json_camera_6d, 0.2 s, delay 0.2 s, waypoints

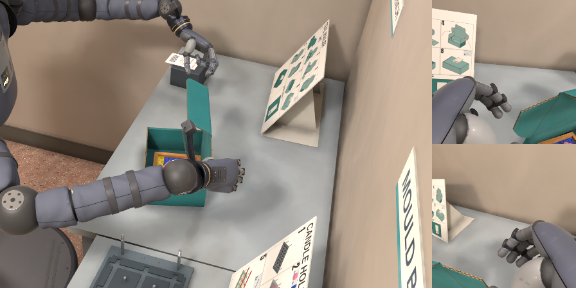R 4 51 1291, -13 -2 99, 99 3 13, 40, tips 15 19 124, 21 74 125, 4 74 125, -12 75 121, -28 77 110. L -52 -219 1640, -8 99 -14, -100 -9 -3, 41, tips 15 -19 124, 24 -75 125, 6 -74 125, -10 -40 66, -21 -39 60. Base. Camera 1838, 11 -78 -62
{"right": {"position": [0.004, 0.051, 1.291], "rotation": [0.030, -0.999, -0.013, 0.991, 0.028, 0.134], "gripper": 0.040, "thumb": [0.015, 0.019, 0.124], "index": [0.021, 0.074, 0.125], "middle": [0.004, 0.074, 0.125], "ring": [-0.012, 0.075, 0.121], "little": [-0.028, 0.077, 0.110]}, "left": {"position": [-0.052, -0.219, 1.640], "rotation": [0.047, -0.140, -0.989, -0.996, -0.086, -0.035], "gripper": 0.041, "thumb": [0.015, -0.019, 0.124], "index": [0.024, -0.075, 0.125], "middle": [0.006, -0.074, 0.125], "ring": [-0.010, -0.040, 0.066], "little": [-0.021, -0.039, 0.060]}, "base": [0.000, 0.000, 0.000]}

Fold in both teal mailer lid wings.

{"right": {"position": [0.004, 0.052, 1.292], "rotation": [0.035, -0.999, -0.007, 0.992, 0.034, 0.125], "gripper": 0.040, "thumb": [0.015, 0.019, 0.124], "index": [0.021, 0.074, 0.125], "middle": [0.004, 0.075, 0.125], "ring": [-0.013, 0.075, 0.122], "little": [-0.028, 0.077, 0.110]}, "left": {"position": [-0.030, -0.227, 1.639], "rotation": [0.132, -0.225, -0.965, -0.991, -0.033, -0.127], "gripper": 0.040, "thumb": [0.015, -0.019, 0.124], "index": [0.024, -0.075, 0.125], "middle": [0.005, -0.075, 0.125], "ring": [-0.010, -0.040, 0.066], "little": [-0.021, -0.039, 0.060]}, "base": [0.000, 0.000, -0.001]}
